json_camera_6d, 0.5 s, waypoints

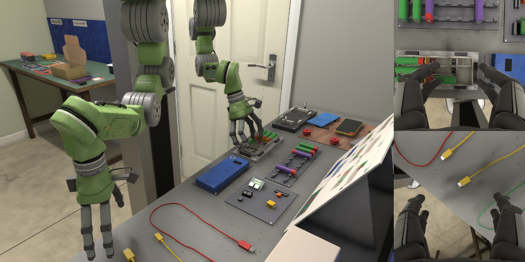R -198 208 627, 7 90 43, 10 43 -90, 126, tips 18 -74 147, 18 74 147, -18 74 147, -18 -74 147. L 191 32 1025, 33 93 18, -65 36 -67, 74, tips 18 45 147, 18 -45 147, -18 -46 146, -18 45 146. Base. Camera 537, -3 -90 -44
{"right": {"position": [-0.198, 0.208, 0.627], "rotation": [0.993, -0.102, 0.057, 0.095, 0.427, -0.899], "gripper": 0.126, "thumb": [0.018, -0.074, 0.147], "index": [0.018, 0.074, 0.147], "middle": [-0.018, 0.074, 0.147], "ring": [-0.018, -0.074, 0.147]}, "left": {"position": [0.191, 0.032, 1.025], "rotation": [0.684, -0.108, -0.722, -0.649, 0.363, -0.669], "gripper": 0.074, "thumb": [0.018, 0.045, 0.147], "index": [0.018, -0.045, 0.147], "middle": [-0.018, -0.046, 0.146], "ring": [-0.018, 0.045, 0.146]}, "base": [0.000, 0.000, 0.000]}

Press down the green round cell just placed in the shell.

{"right": {"position": [-0.197, 0.208, 0.627], "rotation": [0.993, -0.101, 0.057, 0.095, 0.427, -0.899], "gripper": 0.126, "thumb": [0.018, -0.074, 0.147], "index": [0.018, 0.074, 0.147], "middle": [-0.018, 0.074, 0.147], "ring": [-0.018, -0.074, 0.147]}, "left": {"position": [0.207, 0.021, 1.016], "rotation": [0.620, -0.078, -0.781, -0.728, 0.315, -0.609], "gripper": 0.075, "thumb": [0.018, 0.045, 0.147], "index": [0.018, -0.045, 0.147], "middle": [-0.018, -0.044, 0.147], "ring": [-0.018, 0.044, 0.147]}, "base": [0.000, 0.000, 0.000]}
